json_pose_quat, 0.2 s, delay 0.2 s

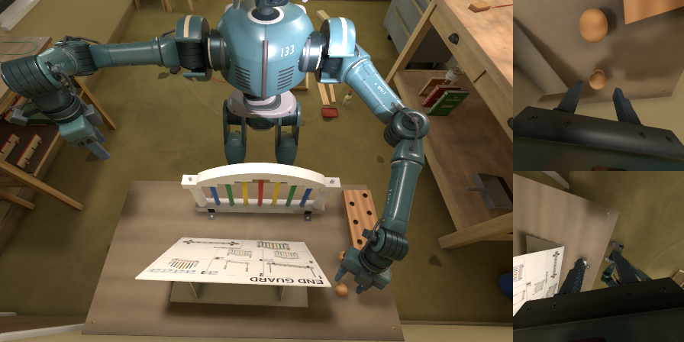R 386 -414 330, 0 0 -100, -87 -50 0, 50. L 670 256 70, 33 -18 -93, 49 87 0, 54. Base. Camera 726 -16 807, -50 0 -87, -2 100 1
{"right": {"position": [0.386, -0.414, 0.330], "rotation": [0.001, -0.866, 0.501, 0.002], "gripper": 0.050}, "left": {"position": [0.670, 0.256, 0.070], "rotation": [0.185, 0.251, 0.949, -0.048], "gripper": 0.054}, "base": [0.000, 0.000, 0.000]}

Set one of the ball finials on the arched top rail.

{"right": {"position": [0.387, -0.413, 0.330], "rotation": [0.001, -0.867, 0.499, 0.002]}, "left": {"position": [0.680, 0.249, 0.041], "gripper": 0.047}}
